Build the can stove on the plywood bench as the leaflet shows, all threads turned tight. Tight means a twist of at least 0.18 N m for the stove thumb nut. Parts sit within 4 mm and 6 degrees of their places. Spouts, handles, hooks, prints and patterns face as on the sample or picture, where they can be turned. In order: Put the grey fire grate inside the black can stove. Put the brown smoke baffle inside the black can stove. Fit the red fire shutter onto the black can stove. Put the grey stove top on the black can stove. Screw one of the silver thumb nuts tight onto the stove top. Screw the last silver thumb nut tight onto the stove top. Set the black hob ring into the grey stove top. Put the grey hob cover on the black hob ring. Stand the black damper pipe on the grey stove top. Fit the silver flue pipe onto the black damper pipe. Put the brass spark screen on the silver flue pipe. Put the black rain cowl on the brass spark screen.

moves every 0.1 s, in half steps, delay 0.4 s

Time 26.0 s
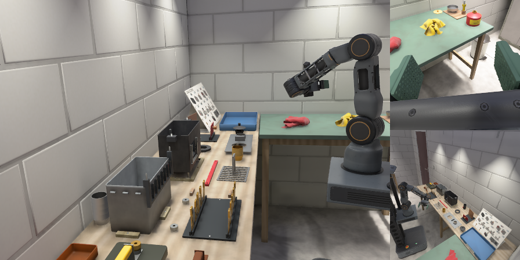C515 R646563662578507563563480425094e658516578

hold
R500496500
R500484500e500486500
R500470500e499468502
R500458500e500458500
R500450500e503458497
R500448500e504458495
R500454500e501458498
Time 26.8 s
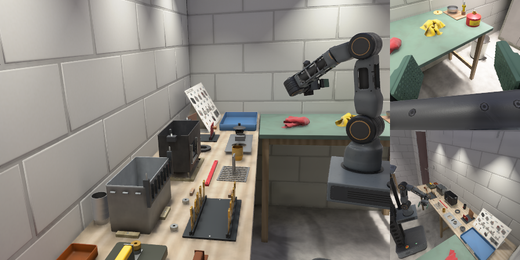C515 R646561662578507563563480425094e658515578

R500460500e499458502
R500460500e500458500
R500458500e500458500
R500460500e500458500
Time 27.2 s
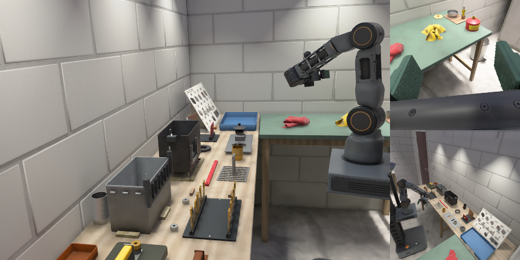C515 R646550662578507563563480425094e659506577

R500462500e499458502
R500460500e499458502
R500462500e497458501
R500472500e494460504
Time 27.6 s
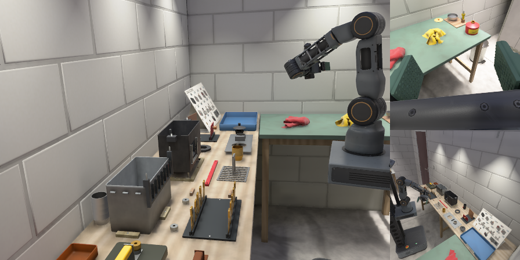C515 R646541662578507563563480425094e659497577

R500488500e496478505
hold
hold
hold
